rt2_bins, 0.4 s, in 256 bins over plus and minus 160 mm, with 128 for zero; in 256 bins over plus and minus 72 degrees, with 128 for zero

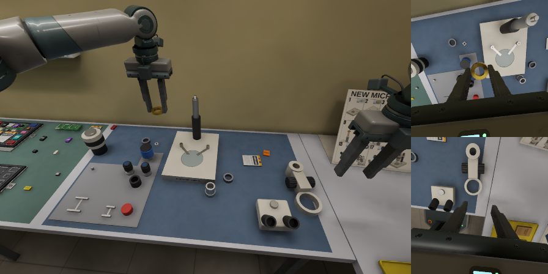R 461 -342 214, 0 0 -100, 0 -100 0, 60. L 670 224 237, -1 0 -100, -1 -100 0, 43. Base. Camera 139 7 580, 75 7 -66, 9 -100 0

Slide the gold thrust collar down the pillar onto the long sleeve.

0 128 128 128 128 128 128 135 177 64 160 128 128 127 189 128 128 128
